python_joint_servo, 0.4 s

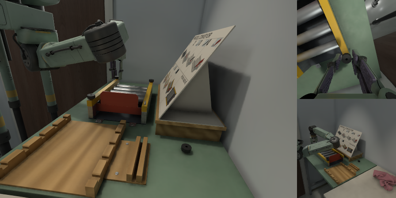R joints 26 100 -68 132 -67 99 -141, 469 217 86, 0 0 -100, -94 33 0, 32. Torso joints 572. Base. Camera 734 -554 268, -10 93 -36, 99 13 7
arm.servo_j([0.460, 1.748, -1.183, 2.305, -1.177, 1.732, -2.464])
arm.gripper.move(0.032)
torso.move(0.572)
base.move(0.000, 0.000, 0.000)

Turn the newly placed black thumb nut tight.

arm.servo_j([0.514, 1.893, -1.240, 2.303, -1.114, 1.591, -1.707])
arm.gripper.move(0.020)
